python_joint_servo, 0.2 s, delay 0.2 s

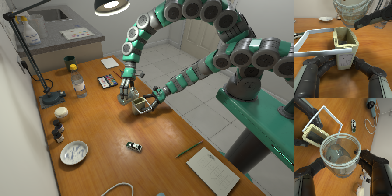R joints 41 16 -7 19 55 23 -107, 680 -367 872, 29 59 -76, 55 54 63, 60, tips 0 -42 145, 12 34 146, -12 36 147. L joints -81 22 14 18 77 -19 45, 599 -358 780, 89 3 -45, 4 -100 0, 33, tips 0 28 145, 12 -24 147, -12 -22 146. Camera 825 223 1415, -29 -68 -67, -93 36 4
right.servo_j([0.710, 0.277, -0.126, 0.336, 0.960, 0.409, -1.859])
right.gripper.move(0.060)
right.move_thumb(0.000, -0.042, 0.145)
right.move_index(0.012, 0.034, 0.146)
right.move_middle(-0.012, 0.036, 0.147)
left.servo_j([-1.415, 0.391, 0.240, 0.317, 1.347, -0.335, 0.790])
left.gripper.move(0.033)
left.move_thumb(0.000, 0.028, 0.145)
left.move_index(0.012, -0.024, 0.147)
left.move_middle(-0.012, -0.022, 0.146)

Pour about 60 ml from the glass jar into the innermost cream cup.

right.servo_j([0.729, 0.278, -0.140, 0.326, 0.943, 0.418, -1.691])
right.gripper.move(0.046)
right.move_thumb(0.000, -0.010, 0.137)
right.move_index(0.012, 0.010, 0.140)
right.move_middle(-0.012, 0.011, 0.141)
left.gripper.move(0.018)
left.move_thumb(0.000, 0.015, 0.142)
left.move_index(0.012, -0.012, 0.143)
left.move_middle(-0.012, -0.013, 0.143)
